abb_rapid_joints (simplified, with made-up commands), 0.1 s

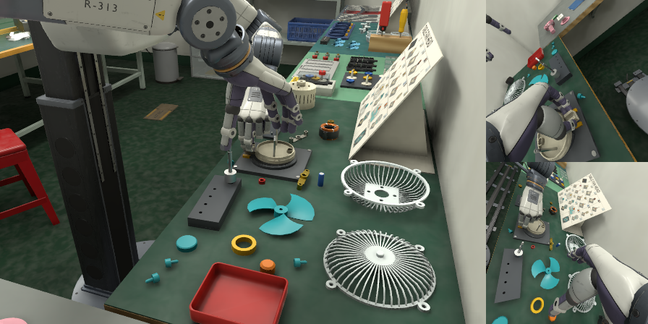R joints 108 75 -118 118 105 -44 -27, 458 -259 193, 0 -1 -100, 49 87 0, 96, tips 15 -12 123, 21 106 124, 4 106 125, -13 107 122, -28 104 102. L joints 44 35 -75 116 60 -59 -14, 369 -4 41, 0 2 -100, -5 100 2, 16, tips 16 -29 124, 20 -60 126, 6 -59 125, -10 -43 56, -22 -42 51. Torso joints 730. Base. Camera 628 -820 459, -28 83 -48, 95 32 0
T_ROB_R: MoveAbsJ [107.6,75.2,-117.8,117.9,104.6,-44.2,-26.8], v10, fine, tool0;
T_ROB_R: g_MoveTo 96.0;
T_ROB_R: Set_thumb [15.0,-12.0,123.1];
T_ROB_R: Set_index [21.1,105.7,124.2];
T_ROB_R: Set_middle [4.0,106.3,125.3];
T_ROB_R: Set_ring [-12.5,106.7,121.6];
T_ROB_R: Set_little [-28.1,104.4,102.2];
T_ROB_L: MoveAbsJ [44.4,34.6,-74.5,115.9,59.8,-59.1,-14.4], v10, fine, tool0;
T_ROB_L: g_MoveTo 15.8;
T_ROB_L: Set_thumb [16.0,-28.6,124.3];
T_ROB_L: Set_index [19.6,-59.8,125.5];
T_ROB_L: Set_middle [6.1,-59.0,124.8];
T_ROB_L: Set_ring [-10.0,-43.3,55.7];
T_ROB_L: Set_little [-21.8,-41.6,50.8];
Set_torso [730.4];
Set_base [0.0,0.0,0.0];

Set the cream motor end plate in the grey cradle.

T_ROB_L: MoveAbsJ [44.1,34.6,-74.7,115.8,59.5,-58.8,-14.5], v20, fine, tool0;
T_ROB_L: g_MoveTo 1.2;
T_ROB_L: Set_thumb [19.0,-63.7,109.3];
T_ROB_L: Set_index [20.2,-38.8,116.4];
T_ROB_L: Set_middle [5.9,-48.3,119.5];
T_ROB_L: Set_ring [-10.2,-43.6,55.5];
T_ROB_L: Set_little [-21.4,-41.6,50.7];
Set_base [0.0,0.1,0.0];
